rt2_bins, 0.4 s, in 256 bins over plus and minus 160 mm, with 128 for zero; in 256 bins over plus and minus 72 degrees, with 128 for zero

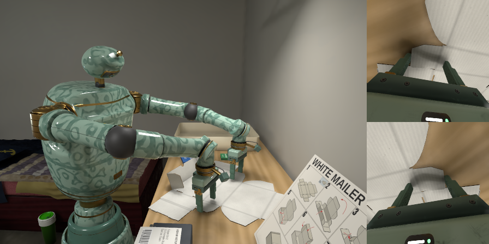R 575 -37 23, 2 7 -100, -24 -97 -7, 81. L 637 239 22, -2 -5 -100, -24 -97 6, 82. Base. Camera 786 -781 502, -36 90 -23, 93 37 -1

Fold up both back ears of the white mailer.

0 129 133 155 147 123 128 123 127 123 155 109 132 128 123 128 128 128
